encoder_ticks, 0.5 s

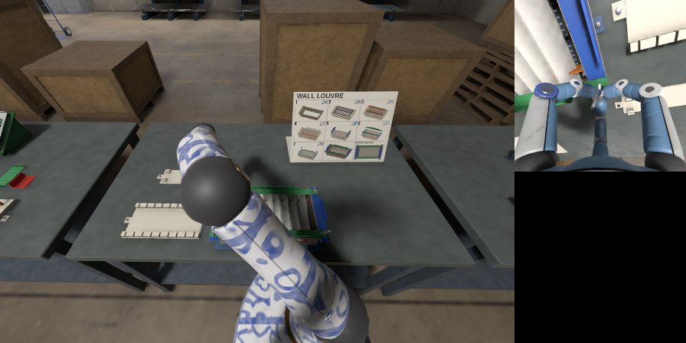R joints -67 40 -43 91 28 62 -28, 462 296 943, 0 -3 -100, 71 70 -2, 12, tips 0 -15 132, 11 6 132, -11 7 132. Torso joints 522. Base. Head 0 49. Camera 18 151 1544, 66 0 -75, 0 -100 0
1291,2506,1557,3079,2368,2751,1725,12,0,-15,132,11,6,132,-11,7,132,522,0,0,2048,2049,2602

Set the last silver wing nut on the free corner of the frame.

1284,2528,1556,3071,2357,2746,1740,0,0,-10,129,12,5,132,-8,2,129,522,0,0,2048,2050,2602
